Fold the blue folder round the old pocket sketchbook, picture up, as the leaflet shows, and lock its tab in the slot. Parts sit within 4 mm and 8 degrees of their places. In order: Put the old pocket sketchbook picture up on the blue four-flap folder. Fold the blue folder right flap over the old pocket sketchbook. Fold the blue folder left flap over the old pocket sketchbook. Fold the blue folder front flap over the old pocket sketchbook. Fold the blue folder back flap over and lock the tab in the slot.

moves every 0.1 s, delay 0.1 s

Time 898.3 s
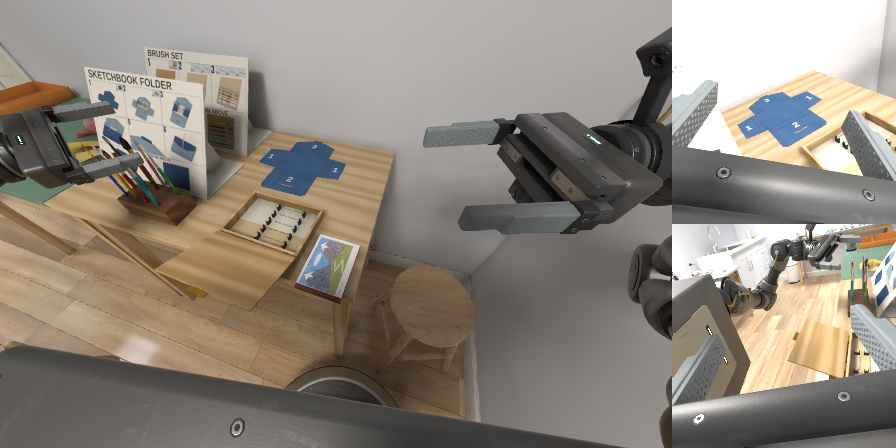C549 R523531293400507501501499600110e629577287 L405549346576507564557541428110e350591259

hold
R500499500 L500498500
R500495500e500495500 L500495500e500495500
R500490500e500490500 L500490500e500490500
R500485499e500485499 L500485500e501486500
R500482499e500482499 L500481499e500482500
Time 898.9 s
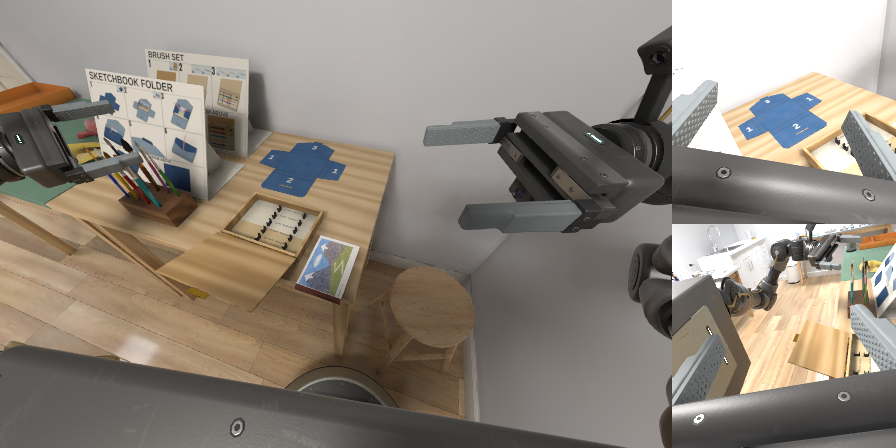C549 R523531293400507501501499600110e629577287 L405549346576507564557541428110e349590259

R500477500e500477501 L500477500e499477500
R500473500e500474503 L500474500e498475501
R500475500e500476502 L500475500e499476501
R500477500e500478501 L500477499e500478500
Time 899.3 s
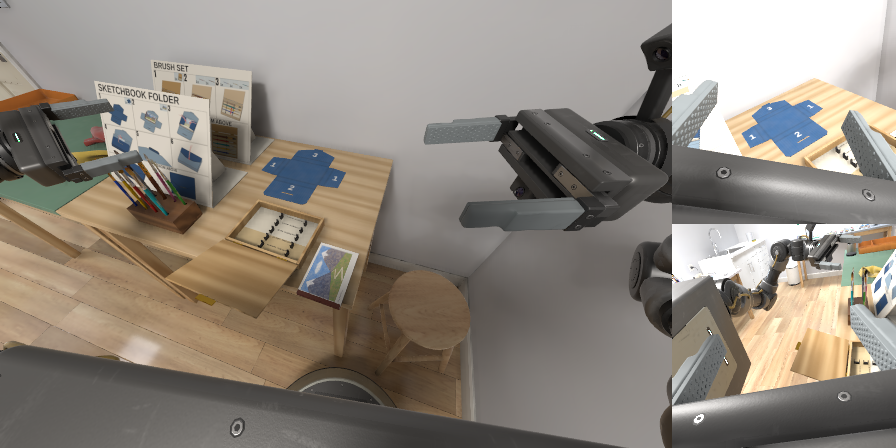C549 R522530293400507501501499600110e629575288 L405548346576507564557541428110e349589260

R500478500e500479500 L501478500e500478500
R501478500e500478500 L501478500e500478500
R500480500e500480499 L500480500e500480500
R500479500e500479500 L500479500e500479500
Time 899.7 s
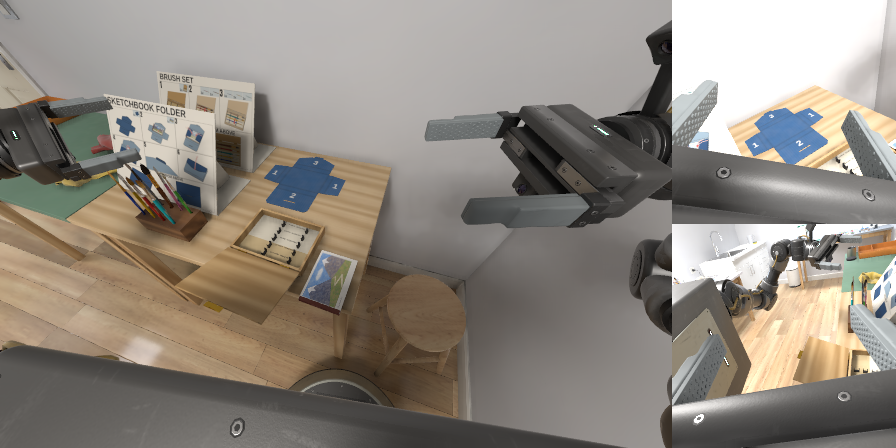C549 R523529293400507501501499600110e629576288 L405547346576507564557541428110e349589260

R500479500e500480500 L500479500e500480500
R500480499e500480499 L500480500e500480500
R500479499e500479500 L500479500e500479500
R500479500e500479500 L500479500e500479500
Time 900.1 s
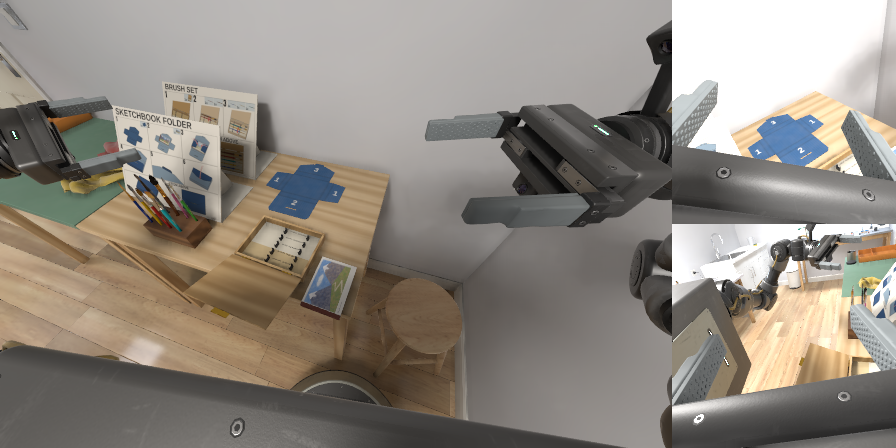C549 R523529293400507501501499600110e629576288 L405547346576507564557541428110e349589260

R500480500e500480500 L500480499e500480500
R500481500e500481499 L500481499e500481500
R500479500e500479500 L500479500e500479500
R501478500e500478500 L500478500e500478500
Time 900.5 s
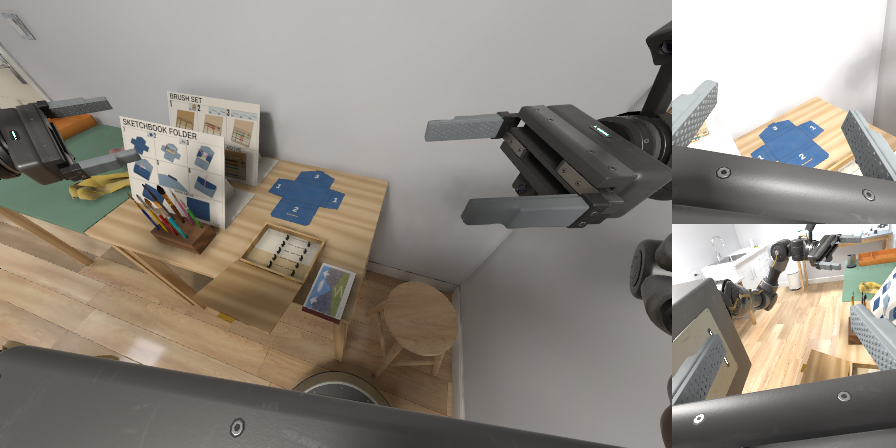C549 R522529293400507501501499600110e629576288 L405547345576507564557541428110e349589260

R501479500e500480499 L500479500e500479500
R500479500e500479500 L500479500e500479500
R500479500e500479500 L500479500e500479500
R500480500e500480500 L500480500e500480500
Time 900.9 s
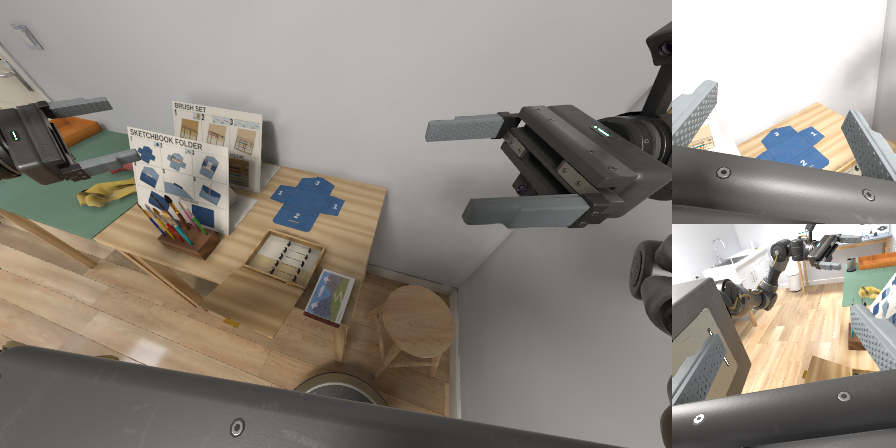C549 R523529293400507501501499600110e629576288 L405547346576507564557541428110e349589260

R500481500e500481500 L500480500e500480500
R500480500e500480500 L501480500e500480500
R500479499e500479500 L501479500e500480500
R500480499e500480499 L500480499e501481500
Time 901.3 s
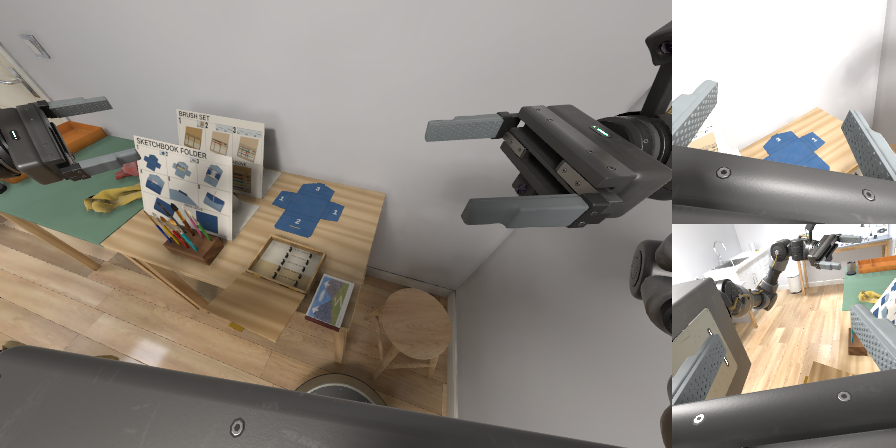C549 R523530293400507501501499600110e629575288 L405547346576507564557541428110e349588260

R500483500e500483498 L500483499e502483499
R500488500e500488497 L500488500e502486498
R500493500 L500493500
hold
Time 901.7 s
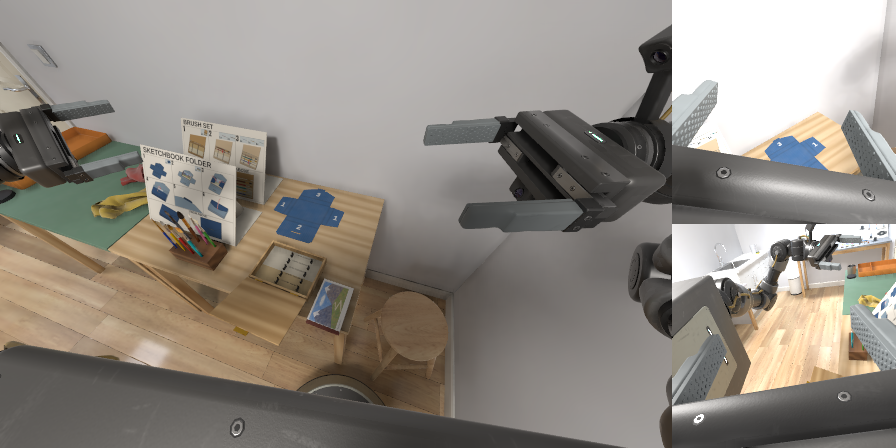C549 R523531293400507501501499600110e629577287 L405549346576507564557541428110e350591260

hold
hold
hold
hold
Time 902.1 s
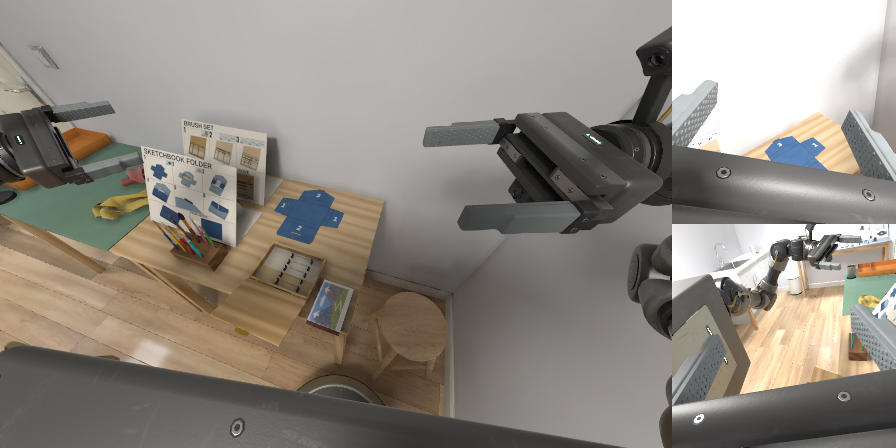C549 R523531293400507501501499600110e629577287 L405549345576507564557541428110e350591259

L509513503497498501500
L518528506494497502500
L525540509492496502500
L527545511491495503500
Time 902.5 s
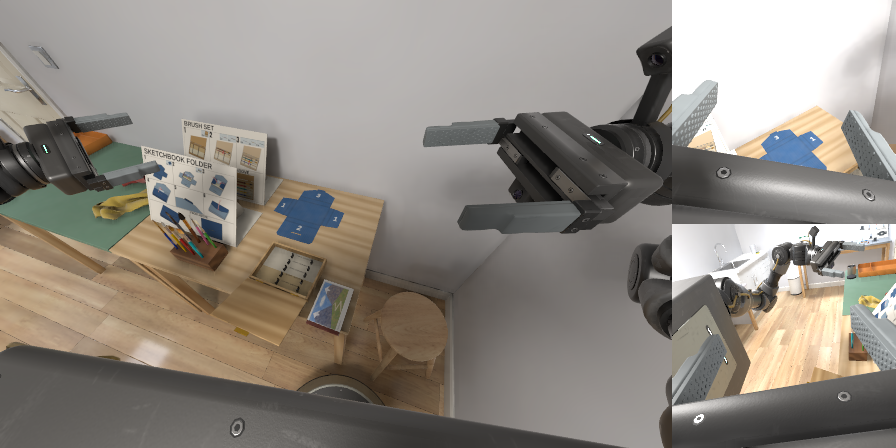C549 R522531293400507501501499600110e629577288 L409556347574512566558538428110e350592259

L527547512490494503500
L526547511490494503500
L526547511490494503500
L526548510489494503500
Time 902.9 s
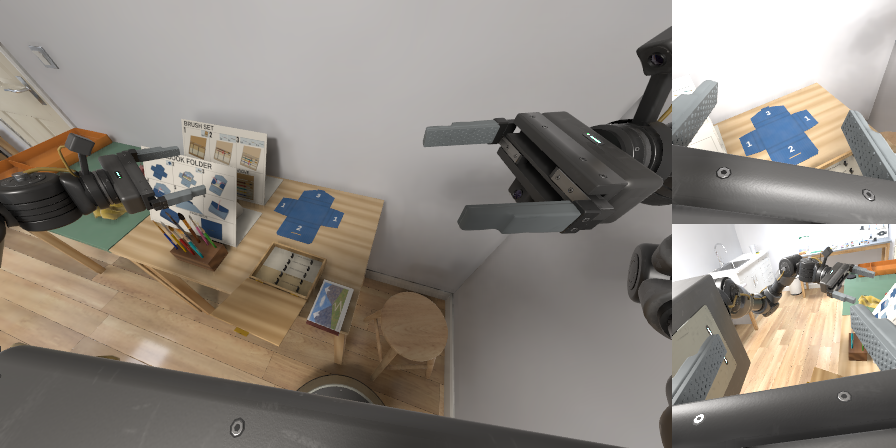C549 R522531293400507501501499600110e629577288 L421576352568524569563530428110e353597260

L527548509489494503500
L527548507489494503500e515516516
L528548505489494503500e518518518
L530547502489494503500e520518518
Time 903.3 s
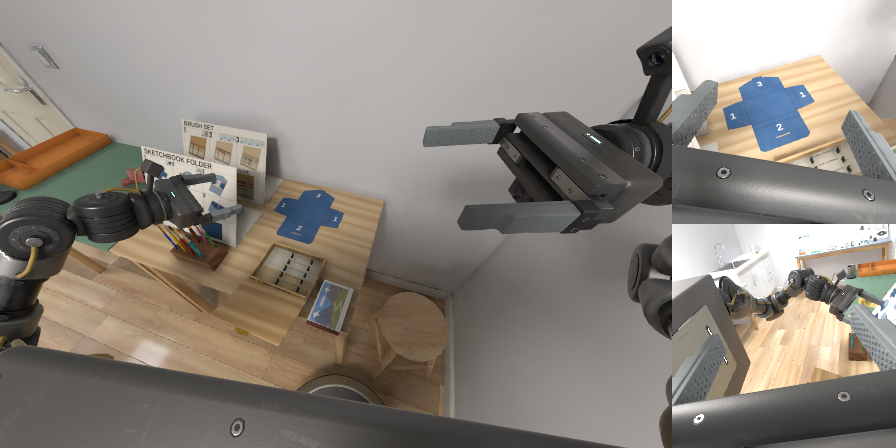C549 R522531293400507501501499600110e629577287 L432596356561538570568522430110e358602266

L531546498488494504500e521517519
L532545494488494504500e524518519
L532544491488494504500e525519519
L533542488489494504500
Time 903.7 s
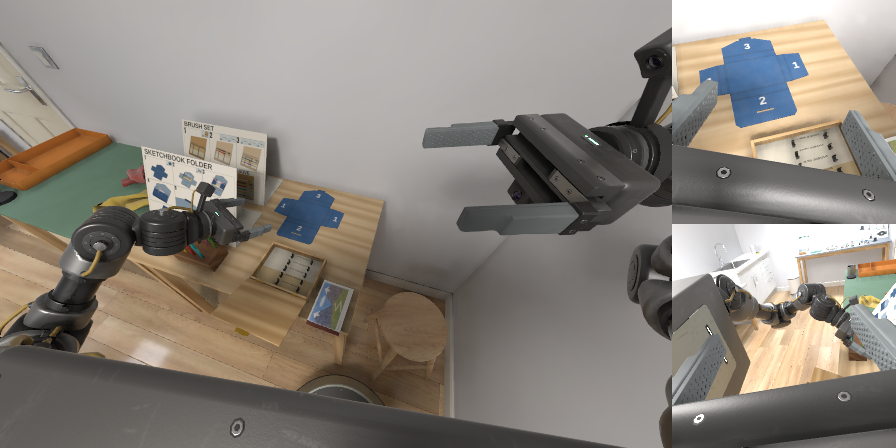C549 R522532293400507501501499600110e629578287 L445616355553552567573514433110e367611273

L534540485489494504500e523511522
L534539482489494504500e519504525
L534537480489494504500e517496531
L534535478489494504500e519490538
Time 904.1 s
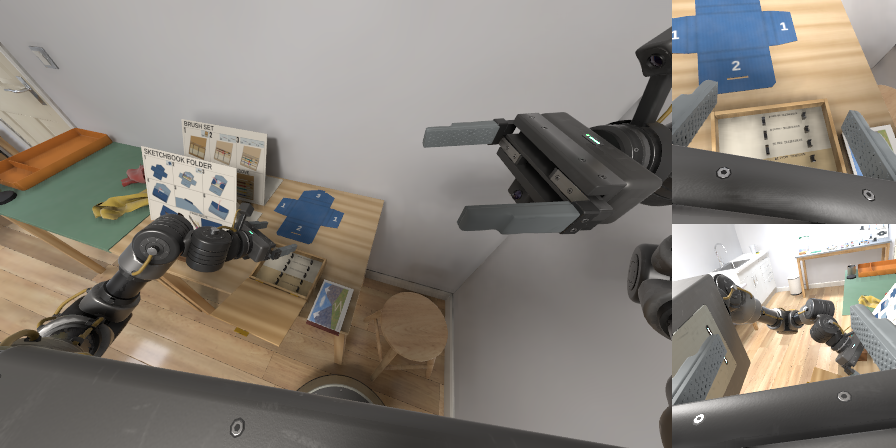C549 R522531293400507501501499600110e629577287 L459632348543565563578508438110e377616282

L527528481491495504500e518487538
L521522484493496503500e518487535
L517518486494497502500e520487532
L517517486494497502500e524487534
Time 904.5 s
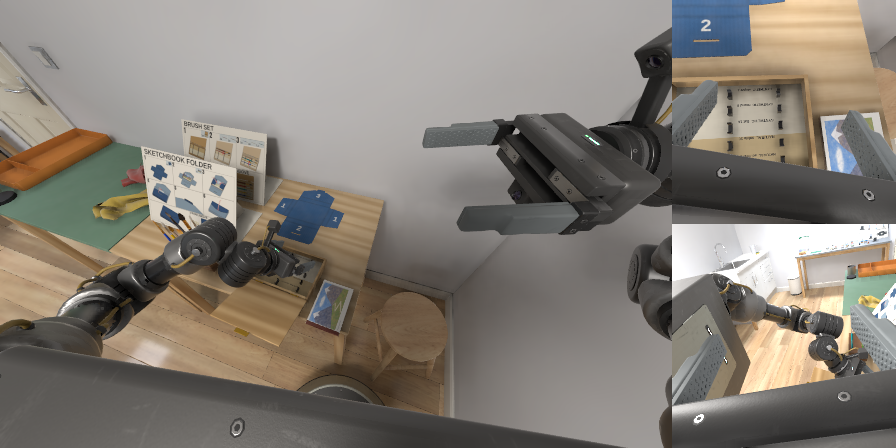C549 R522531293400507501501499600110e629577287 L470643341536573558582505443110e384612296

L517516486494497502500e528480538
L519516485494496502500e532469546
L518516485494496503500e537461550
L517517484493496503500e545456548
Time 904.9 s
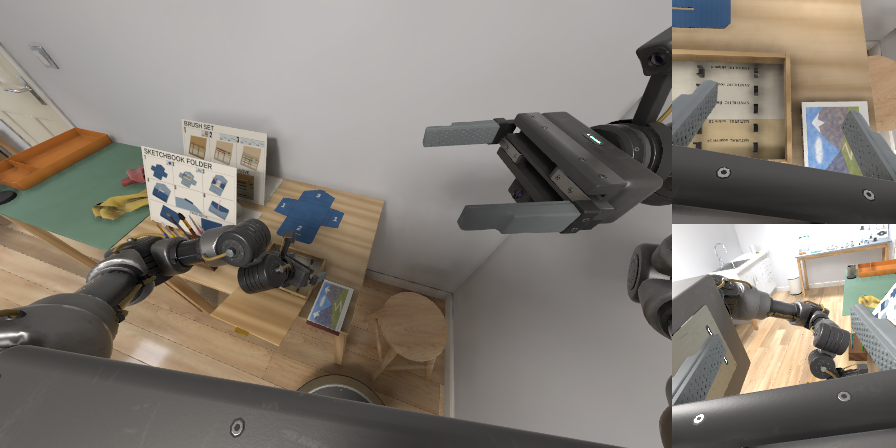C549 R522531293400507501501499600110e629577287 L478650335531578554585503447110e396604311

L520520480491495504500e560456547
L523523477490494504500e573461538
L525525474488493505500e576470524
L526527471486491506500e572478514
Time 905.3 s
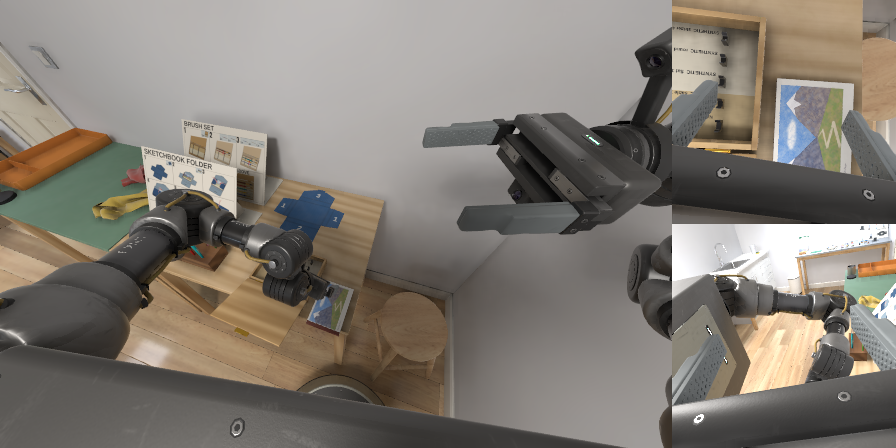C549 R522531293400507501501499600110e629577287 L486658326524585546588501453110e419587329

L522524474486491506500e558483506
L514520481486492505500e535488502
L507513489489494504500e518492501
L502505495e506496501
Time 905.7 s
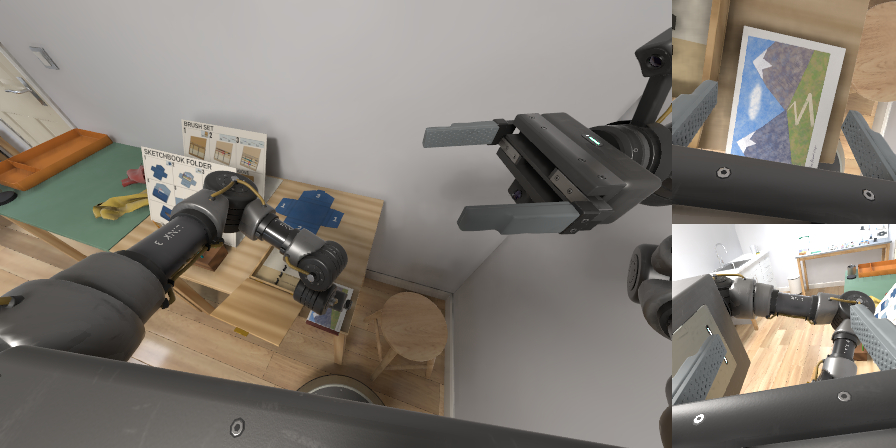C549 R522531293400507501501499600110e629577288 L494668318512594532594500465110e442580333

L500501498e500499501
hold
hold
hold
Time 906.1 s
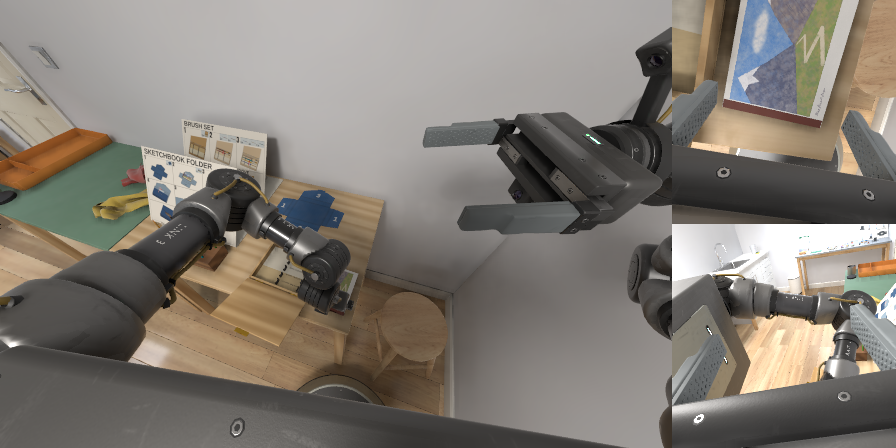C549 R522531293400507501501499600110e629577287 L494668317510595529594500466110e444579333

hold
hold
L503501511e497494503
L507502523499501500500e493490504
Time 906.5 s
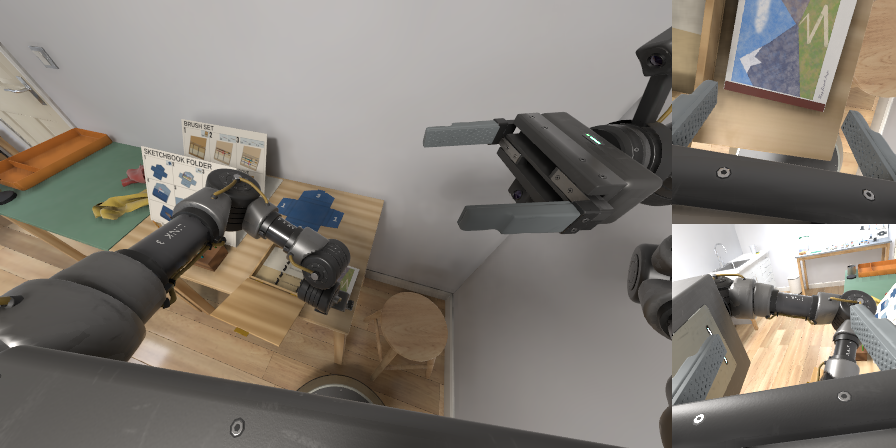C549 R522531293400507501501499600110e629577287 L495668317511595529594500465110e444579333

L510502533e491490504
L510502535499502500500
R500500500 L508502531
L507501523
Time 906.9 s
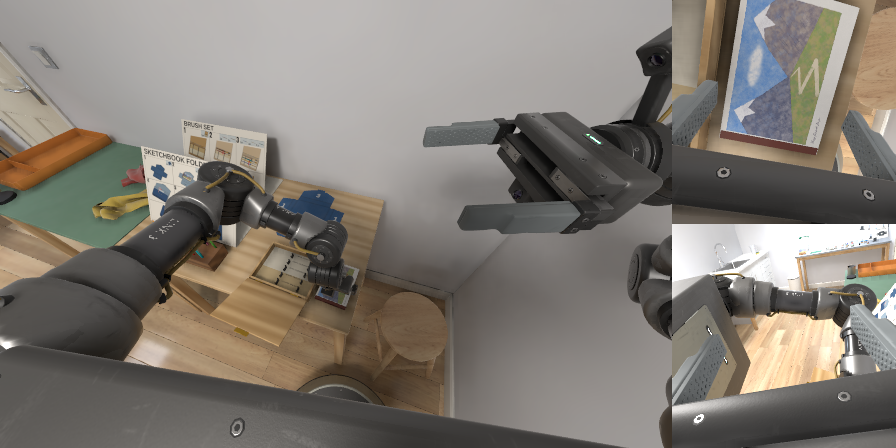C549 R522531293400507501501499600110e629577287 L498670330510596527593500464110e442575334

L504500512
hold
L500500500500500500500
hold
L500501500
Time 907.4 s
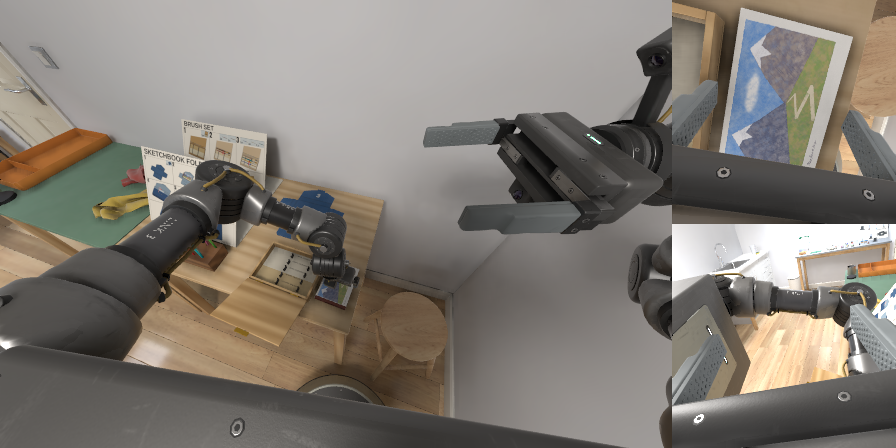C549 R523531293400507501501499600110e629577287 L500670335511596527593500463110e441575335

L500507500
L500513500
L499515499
L499513499
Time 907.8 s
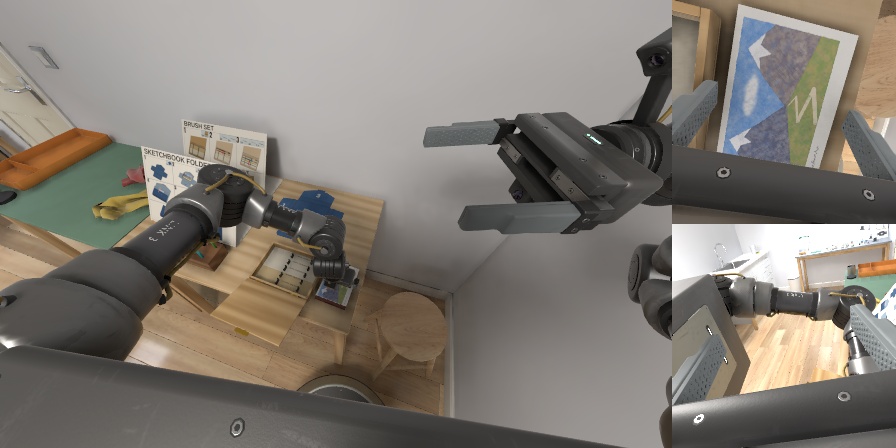C549 R523531293400507501501499600110e629577287 L500673335511596527593500463110e441577334

L500509500
L500507500
L500504500
hold
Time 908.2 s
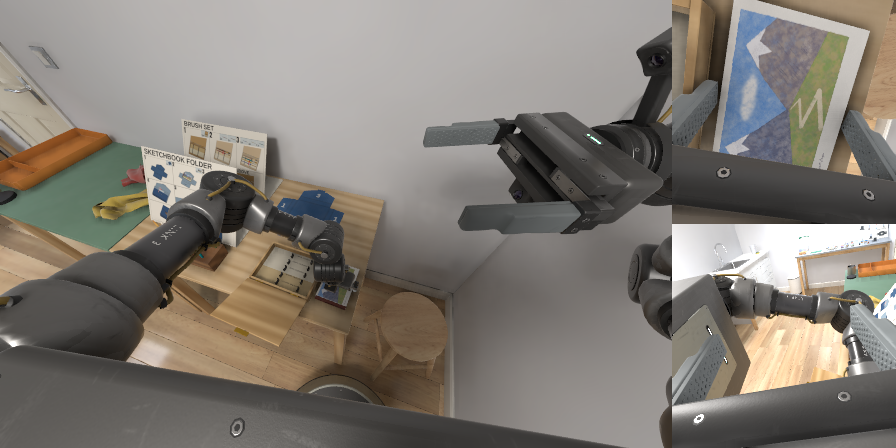C549 R523531293400507501501499600110e629577287 L500677335511596527593500463110e441580333

hold
L500500500500500500486
hold
hold
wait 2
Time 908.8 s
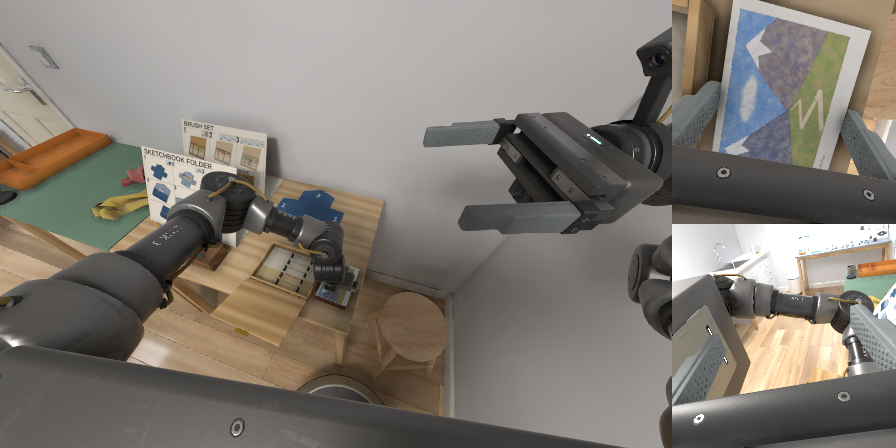C549 R523531293400507501501499600110e629577287 L500677335511596527593500463104e441580333

hold
L500496499
L501490499
L503477500500501500500
L505465500500503500500
